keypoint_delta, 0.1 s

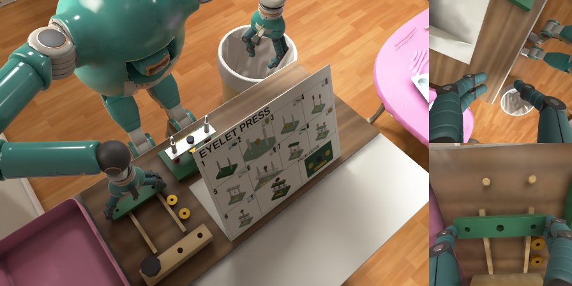R -207 856 328, 0 100 0, 80 0 61, 126, tips 0 -82 142, 12 80 143, -12 80 143. L 137 686 680, 0 100 0, -86 0 52, 46, tips 0 32 145, 12 -31 146, -12 -31 146. Base. Camera 900, 0 86 51, 100 -1 0

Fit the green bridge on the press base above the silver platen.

R500502500500500500500500500t500530508i500479507m500474508 L500500500496500503504500498t500499500i500500500m500500500
